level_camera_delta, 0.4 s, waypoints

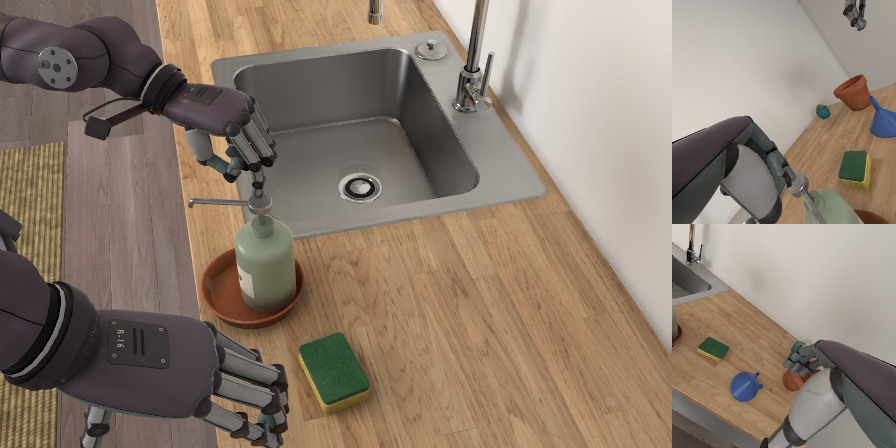R -122 515 288, 0 100 0, 97 0 24, 114, tips 15 -24 137, 21 109 141, 4 109 141, -13 110 136, -28 111 118. L -100 625 675, 45 88 -19, -81 48 33, 0, tips 22 -47 89, 16 -41 140, 7 -35 80, -9 -33 70, -23 -31 62. Camera 837, 0 71 70, 100 0 0

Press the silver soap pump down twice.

R500500500500500500500 L499533500500500500500t499500500i500499501r500500500l500500500
